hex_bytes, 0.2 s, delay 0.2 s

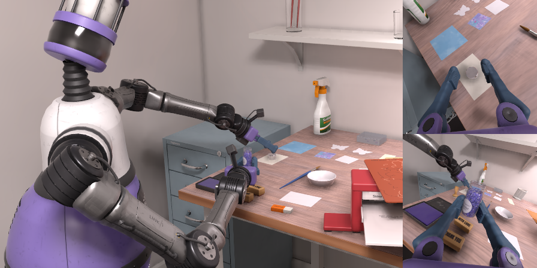R 102 647 1702, 27 0 96, 96 0 -27, 18. L 199 718 2043, 74 63 25, 32 0 -95, 46. Camera 769, -2 31 95, 100 6 0

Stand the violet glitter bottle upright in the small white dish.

800801800800800800FFF82399864F7158048C3809
